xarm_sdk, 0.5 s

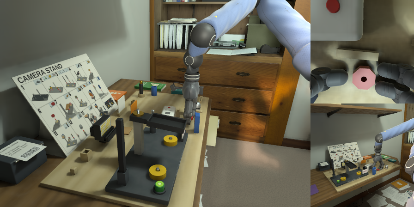R 302 -654 16, 0 0 -100, -73 -68 0, 41, tips 0 -32 159, 15 31 160, -15 31 160. Base. Camera 913 -4 461, -51 -77 -39, -83 56 0
arm.set_servo_cartesian([301.7, -654.1, 16.3, -180.0, -0.3, -47.1])
arm.set_gripper_position(228)
arm.move_thumb(0.0, -32.4, 158.7)
arm.move_index(15.2, 31.1, 159.7)
arm.move_middle(-15.2, 30.9, 160.1)
base.move(0.0, 0.0, 0.0)

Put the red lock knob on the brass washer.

arm.set_servo_cartesian([301.4, -653.4, 15.8, -180.1, 0.2, -47.1])
arm.set_gripper_position(152)
arm.move_thumb(0.0, -25.2, 158.7)
arm.move_index(15.2, 23.8, 159.6)
arm.move_middle(-15.2, 22.7, 160.1)
